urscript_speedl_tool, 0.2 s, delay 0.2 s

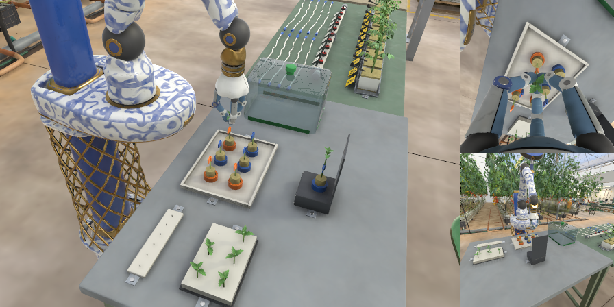R 16 605 866, -2 100 3, 94 2 -35, 0, tips 0 -10 145, 6 3 145, -6 3 145. Base. Camera 719, 2 65 76, 100 -3 0

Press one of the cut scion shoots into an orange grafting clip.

speedl(in_tool([-0.004, -0.003, 0.017, 0.00, 0.00, 0.00]), a=5)
rq_move(255)
set_thumb([0.000, 0.000, 0.000])
set_index([0.000, 0.000, 0.000])
set_middle([0.000, 0.000, 0.000])
set_base([0.000, 0.000, 0.00])
